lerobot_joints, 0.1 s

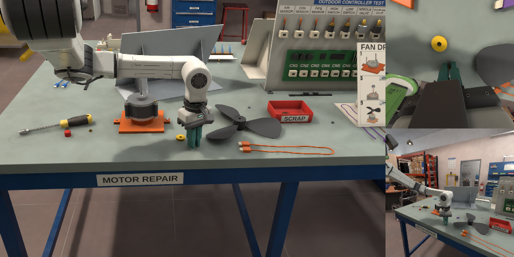R joints -26 57 98 95 -56 -86 -114, 690 -222 894, 0 0 -100, 67 -74 0, 9. Torso joints 566. Base. Camera -211 -298 1479, 86 8 -51, 11 -99 4
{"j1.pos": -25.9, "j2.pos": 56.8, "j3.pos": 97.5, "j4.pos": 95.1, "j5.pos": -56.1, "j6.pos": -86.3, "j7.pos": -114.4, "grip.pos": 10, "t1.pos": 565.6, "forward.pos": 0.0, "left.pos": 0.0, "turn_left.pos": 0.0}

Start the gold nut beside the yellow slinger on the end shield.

{"j1.pos": -26.9, "j2.pos": 58.3, "j3.pos": 95.9, "j4.pos": 97.9, "j5.pos": -57.7, "j6.pos": -88.8, "j7.pos": -114.9, "grip.pos": 0, "t1.pos": 565.7, "forward.pos": -0.1, "left.pos": 0.0, "turn_left.pos": 0.0}
